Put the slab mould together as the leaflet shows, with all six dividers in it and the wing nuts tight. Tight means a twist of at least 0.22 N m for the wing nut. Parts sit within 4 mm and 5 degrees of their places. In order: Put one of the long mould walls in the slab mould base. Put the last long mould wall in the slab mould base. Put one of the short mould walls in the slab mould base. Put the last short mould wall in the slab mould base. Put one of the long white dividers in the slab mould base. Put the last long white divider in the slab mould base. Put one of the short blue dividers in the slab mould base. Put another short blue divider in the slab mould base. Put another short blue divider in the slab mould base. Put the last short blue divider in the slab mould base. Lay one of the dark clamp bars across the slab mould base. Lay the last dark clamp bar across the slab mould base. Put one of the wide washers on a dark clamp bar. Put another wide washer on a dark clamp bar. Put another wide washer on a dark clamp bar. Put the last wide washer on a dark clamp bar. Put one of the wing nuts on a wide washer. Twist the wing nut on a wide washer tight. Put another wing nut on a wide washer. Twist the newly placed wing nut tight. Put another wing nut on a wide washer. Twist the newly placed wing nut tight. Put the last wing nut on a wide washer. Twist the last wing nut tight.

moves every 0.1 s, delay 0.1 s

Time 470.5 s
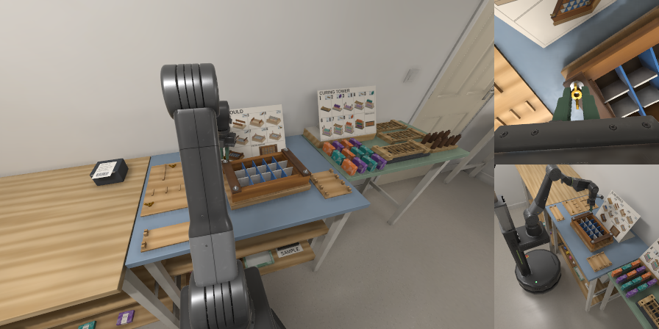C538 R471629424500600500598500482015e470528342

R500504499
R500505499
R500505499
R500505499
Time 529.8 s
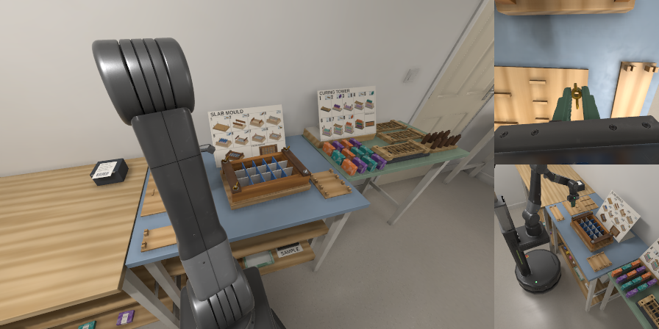C538 R445632385500600500538501407015e463517316

R538484490499496499500
R540491489499496499500
R541496489500496500500
R541498489500496500500
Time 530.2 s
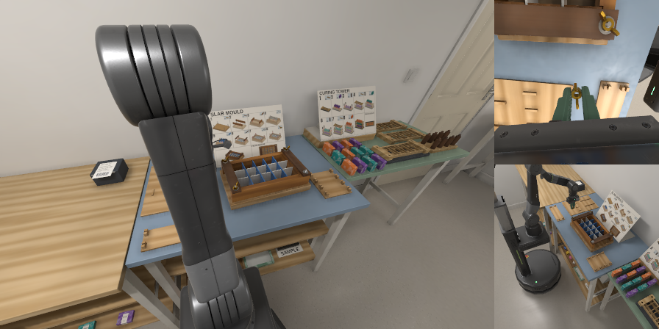C538 R461626381499600500544500410015e472513308

R541499489500496499500
R542500491500496499500
R542500494500496499500
R542500498500496499500
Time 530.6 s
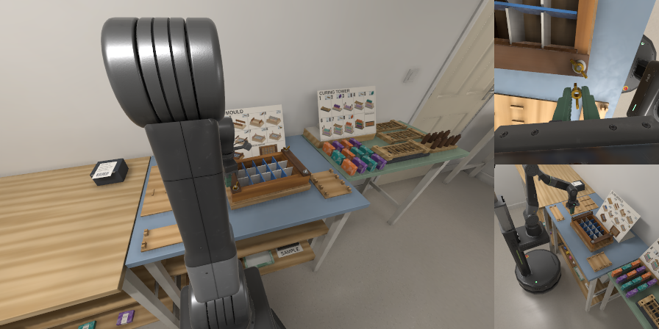C538 R480626377499600500549500413015e477512303

R542500501500496499500
R542500505500496500500
R541500509500496500500
R540500513500496499500
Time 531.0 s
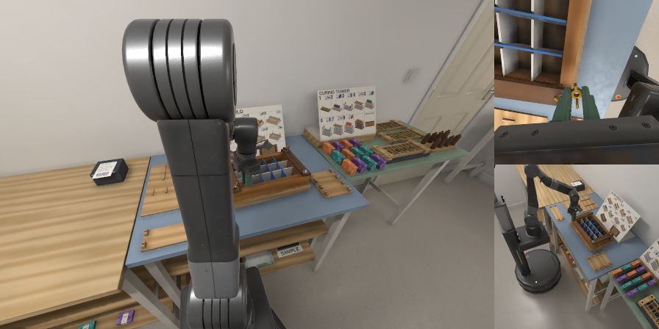C538 R498626378499600500554501416015e481512305

R539500516500496499500
R539500517500496499500
R539500516500496499500
R539500516500496499500
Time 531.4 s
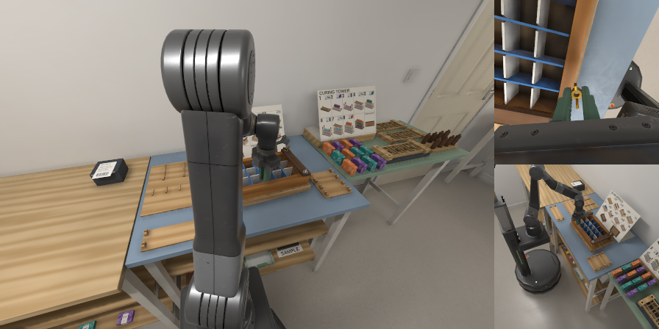C538 R516626385499600500560500420015e486514313

R539499516501496499500
R538499516501496500500
R538500516500496500500
R539500516500496499500
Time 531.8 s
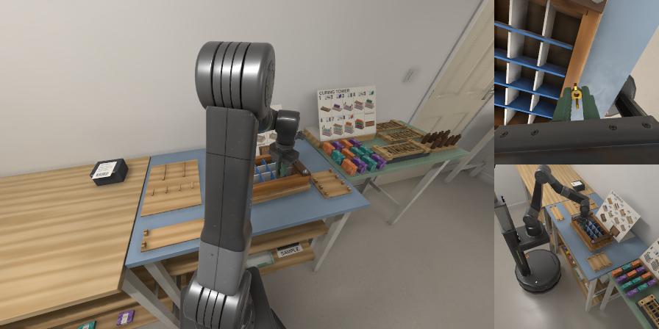C538 R533626392499600500565501424015e493518322

R538500515500496499500
R538501515500496500500
R537502516500496500500
R535503515501497499500
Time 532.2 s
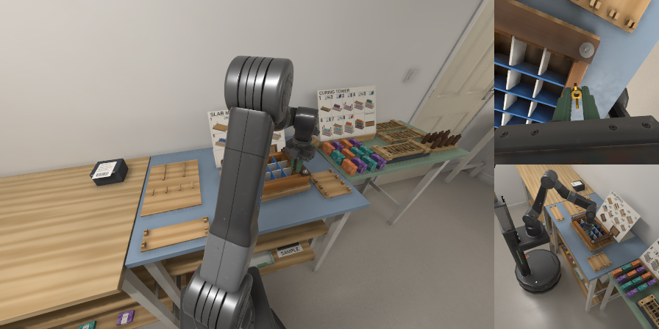C538 R551626399499600499569500428015e502524332

R531504512501497499500
R521505508
R511506504500499500500
R504503501
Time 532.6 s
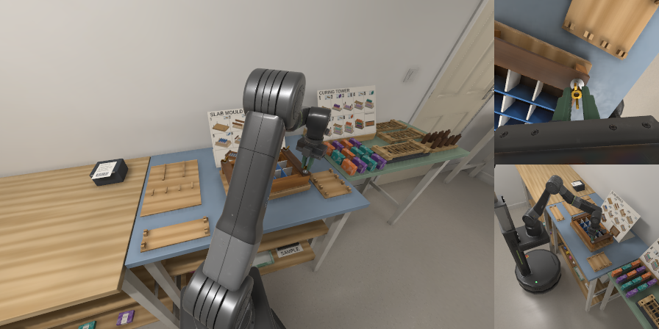C538 R563629404499600500572500431015e510530339

hold
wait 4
R498499499
hold
hold
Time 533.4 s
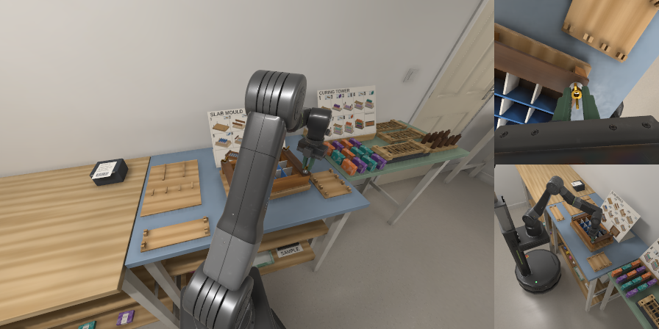C538 R563629404499600500572500431015e511531340

hold
R500499498
R499499498
R499501498
R499503498
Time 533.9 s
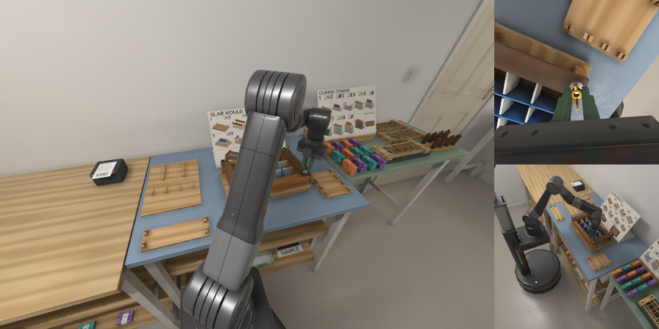C538 R563630404499600500572500431015e510530340

R499504499
R499504499
R499505499
R500503499
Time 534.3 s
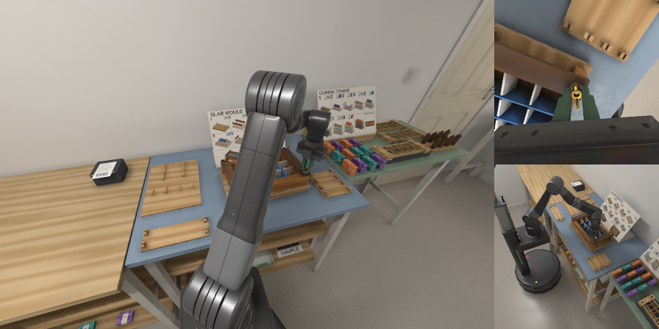C538 R563632404500600500572500431015e511531340

R499499499
hold
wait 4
R499499499500500500535
hold
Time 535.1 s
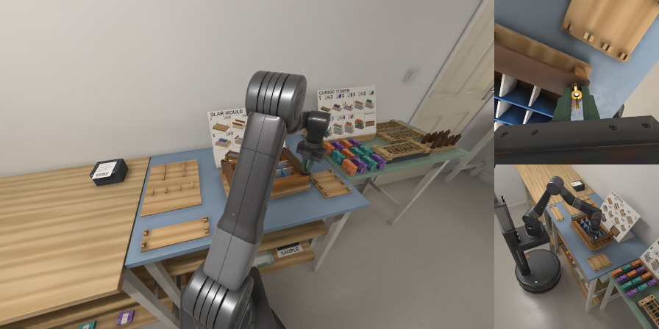C538 R563632404500600500572500431015e511531340

hold
hold
hold
R494497495
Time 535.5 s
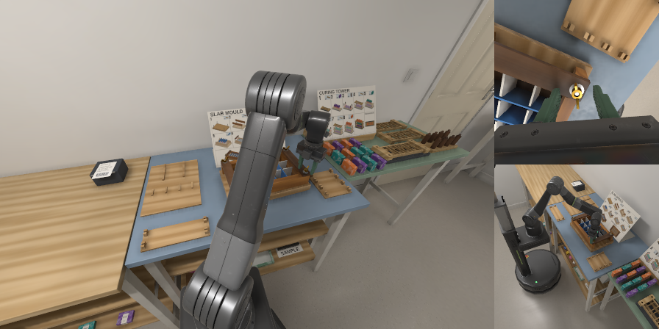C538 R563632404500600500572500431050e511531340

R487495492
R480495497
R477497507
R480499512
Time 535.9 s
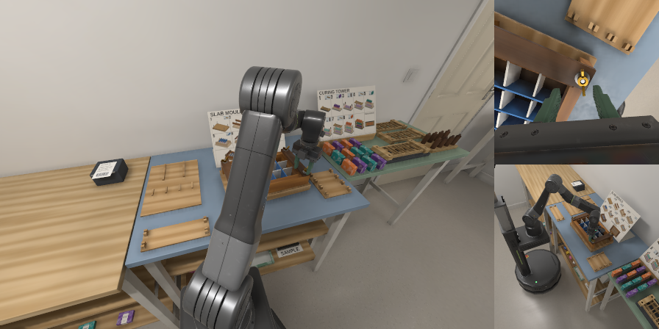C538 R557631404500600500572500431050e508529338

R487500513
R495499515
R504499517
R512500517
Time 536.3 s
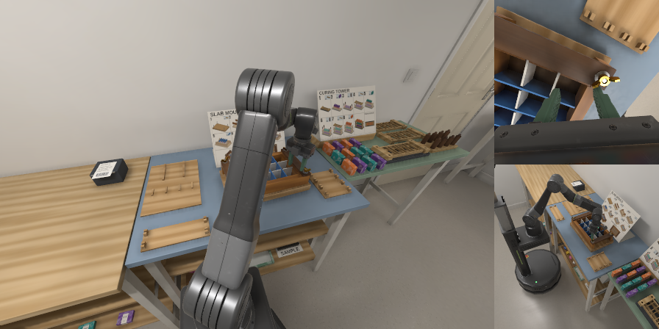C538 R553631410500600500572500431050e506530341

R516500514
R517499506
R515499496
R512499490
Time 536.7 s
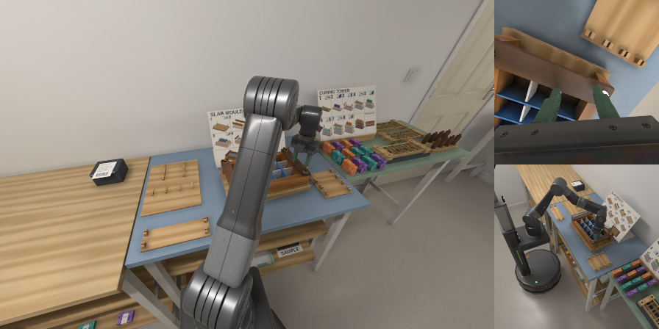C538 R560631414499600500572500431050e510535346

R510499487500499499500
R504499483
R494499480
R487499481
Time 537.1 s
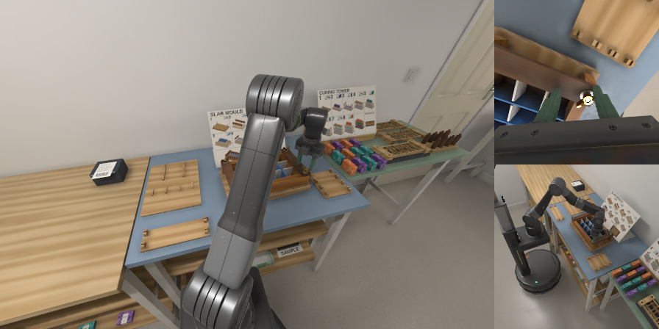C538 R562631409500600500573500431050e511533343

R482499484500500500500
R482499492
R484499501
R486499508
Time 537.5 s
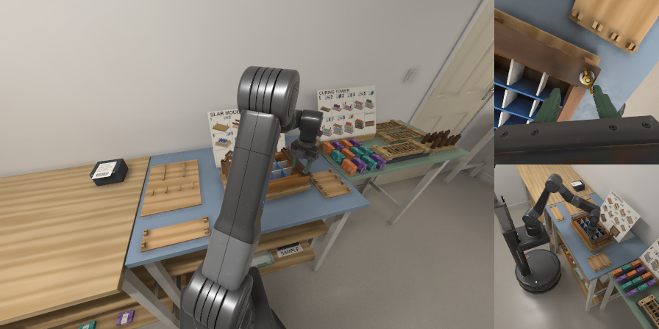C538 R556631404500600500573500431050e507529339

R488499512
R496499515
R505500517
R512500516
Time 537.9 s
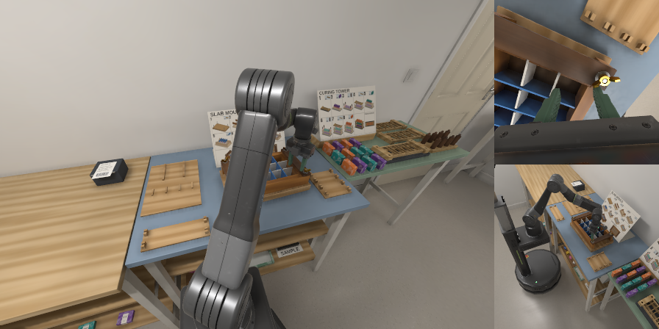C538 R554631411500600500572500431050e506531343

R516499514
R516499506
R515499497
R512499490
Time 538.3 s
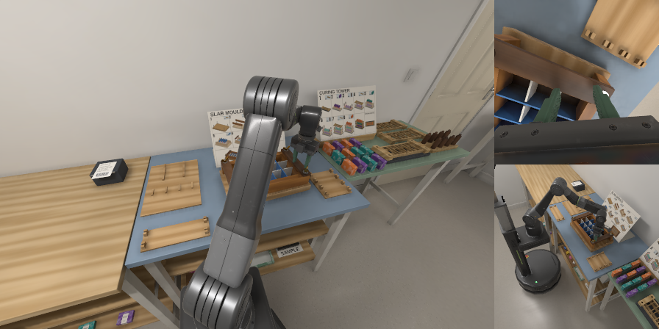C538 R559631414500600500573500431050e509534346

R510499486
R503499483
R495499480
R487499481
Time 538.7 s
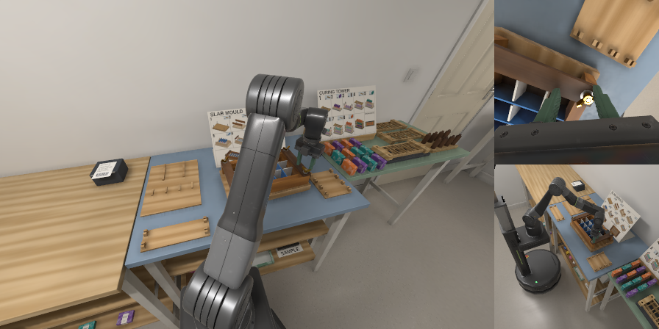C538 R562631409500600500573501431050e511533343

R482499483
R482499492
R484499501
R486500508
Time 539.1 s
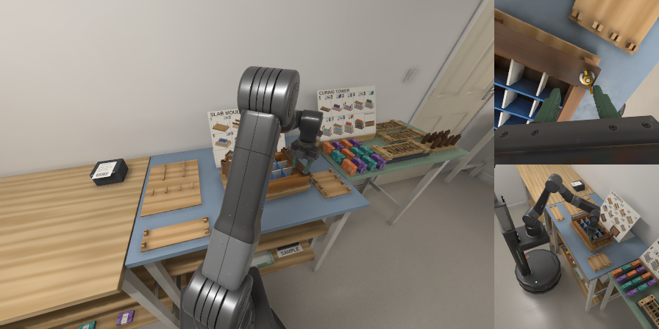C538 R556631404500600500573500431050e507529339

R488499511
R496499515
R505499517500499500500
R512500516
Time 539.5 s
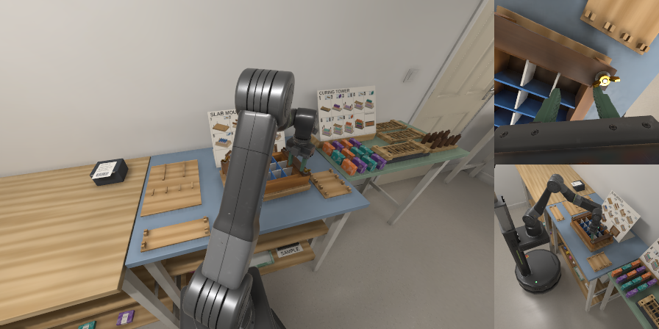C538 R553631410500600500573500431050e506530341

R515500514
R516499507
R515499497
R513499489
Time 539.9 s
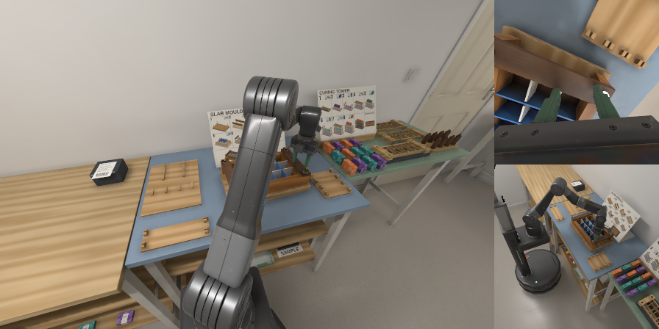C538 R560631414500600500573500432049e510535346

R510499486
R507499489
R503499494
hold
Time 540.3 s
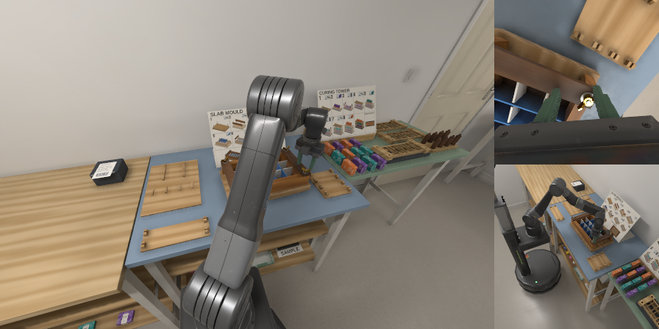C538 R563631410500600500573500432050e511534344

hold
R494499491
R489499483
R484499482
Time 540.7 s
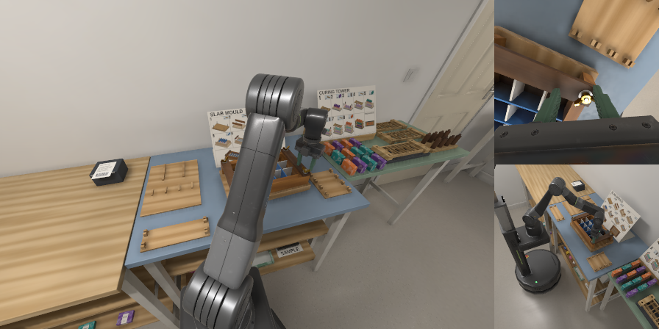C538 R562631408500600500573500432050e511533343

R482499485
R482499494
R484499503
R487499509
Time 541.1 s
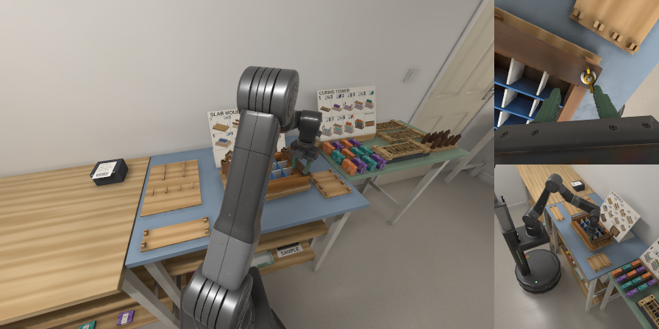C538 R555631405500600500573500432050e507529339

R490499512
R499499515
R507500517
R513500516
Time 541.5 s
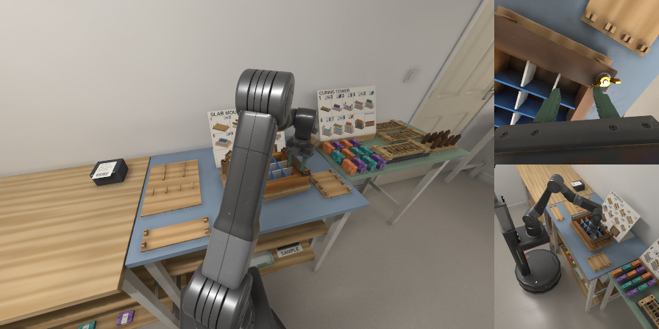C538 R553631410500600499573500432050e506530342

R516499513
R516499504
R515499494
R512499488
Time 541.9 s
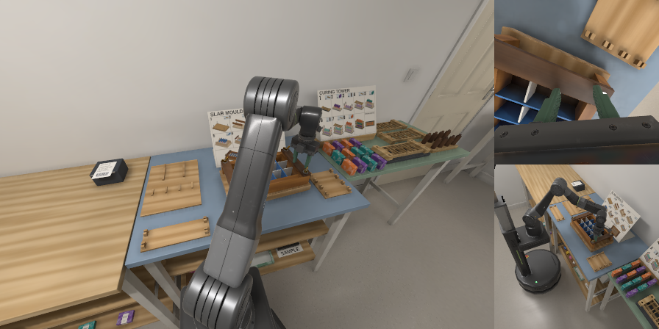C538 R561631414500600500573500432049e510535346

R509499485
R501499482
R494499481
R497499483
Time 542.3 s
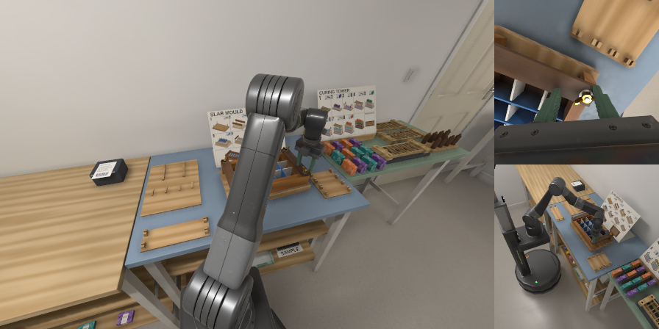C538 R562632408500600500573500432050e511533343

R504500486
R505499493
hold
hold
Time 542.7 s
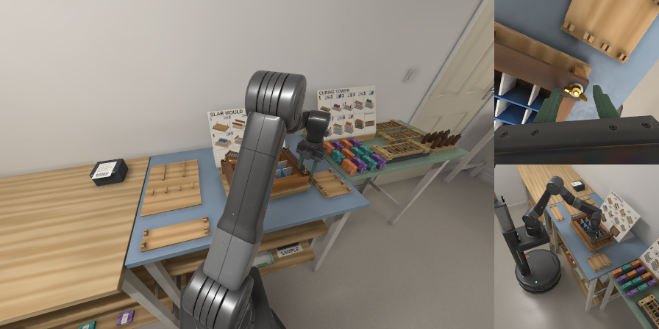C538 R563632404500600500573500432050e511531340

R499499499500500500476
hold
hold
hold
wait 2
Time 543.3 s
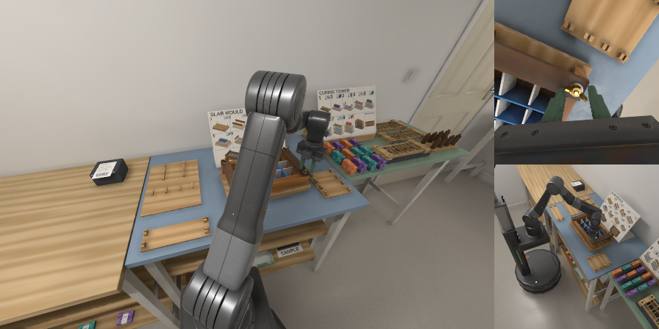C538 R563632404500600500573500432026e511531340

R499499499500503500500
R499499499500517500500
R499499499501532500500
R499499499501540500500
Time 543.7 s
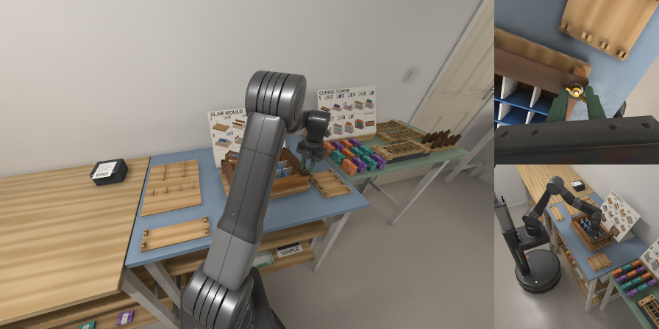C538 R563632404500600500565500424026e511531340

R499499499500542500500
R499499499500537500500
R499499499500530500500
R500499499500527500500
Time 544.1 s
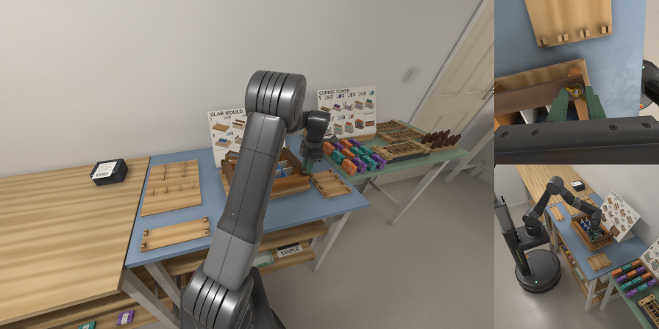C538 R563632404500600500511500401026e511531340

R500499499500526500500
R500499499500526500500
R500499499500525500500
R499499498500519500500
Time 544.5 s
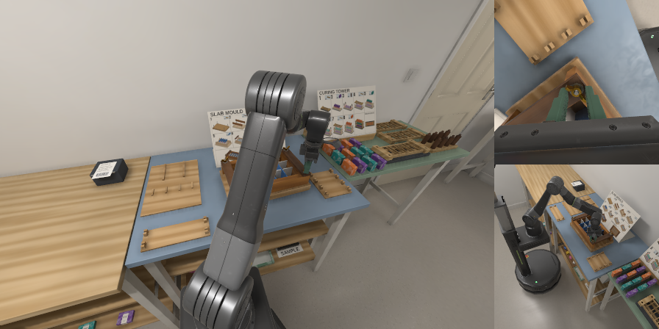C538 R563632404500600500471500404026e511531340

R499499498500512500500
R499499498500509500500
R500499498500509500500
R500499498500510500500
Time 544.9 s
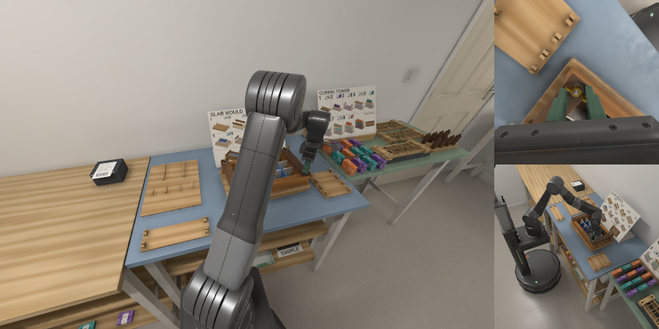C538 R563632404500600500450500414027e511531340

R500499498500510500500
R499499499500499500500
hold
hold
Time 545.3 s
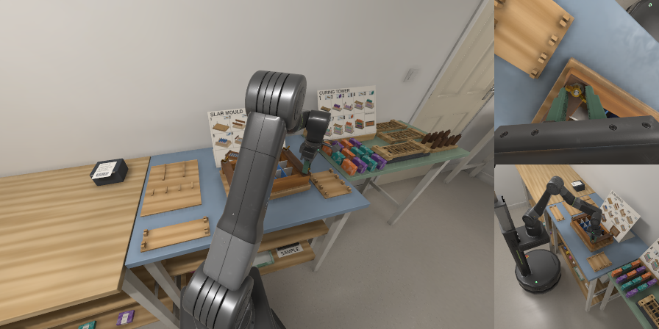C538 R563632404500600500446500416026e511531340

hold
hold
R500491499500500500518
R500482498500500500540
R499469498501501500540
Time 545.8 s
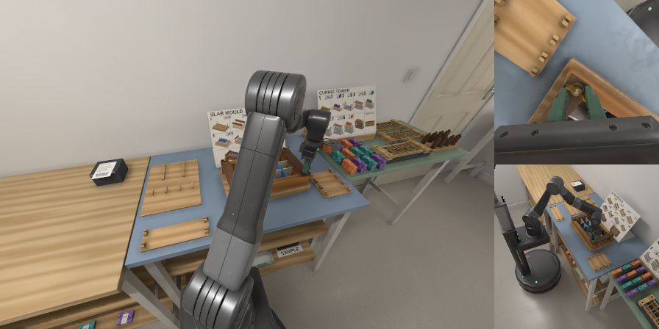C538 R563630404500600499446499416026e511531340

R498460497501501500540
R495456493500500500540
R493456489500500500520
R486462480500500500500
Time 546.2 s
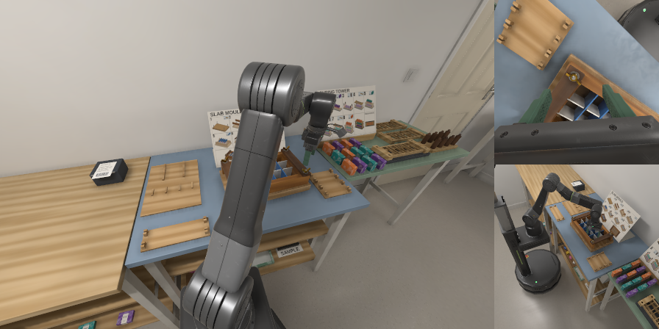C538 R562613402500600500446500416080e507526334

R480473471
R478487467
R480498469
R485504478
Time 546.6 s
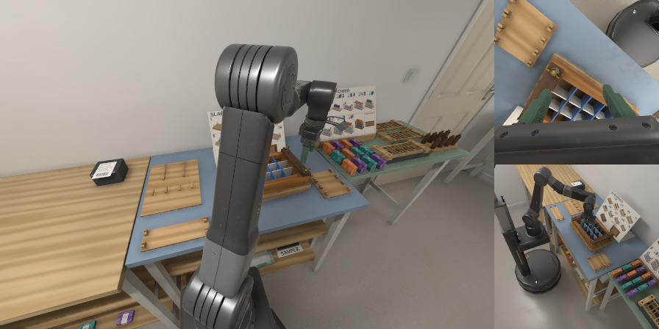C538 R554603391500600501446500416080e500519322

R491505487
R495503494
R498501498
hold
